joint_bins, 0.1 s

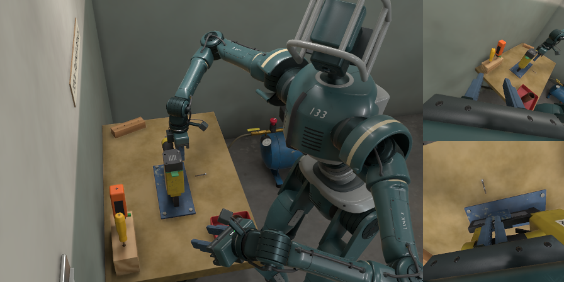R joints 89 79 -109 119 -100 72 -123, 353 -352 120, 0 0 -100, 26 97 0, 7. L joints 50 57 -36 102 108 -61 -38, 518 187 333, 34 -80 -49, -92 -40 1, 44. Torso joints 417. Base. Camera 808 826 1147, -35 -71 -61, -89 45 -1

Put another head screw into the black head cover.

131 129 131 129 132 133 127 1 128 128 128 128 128 128 128 101 128 128 128 128
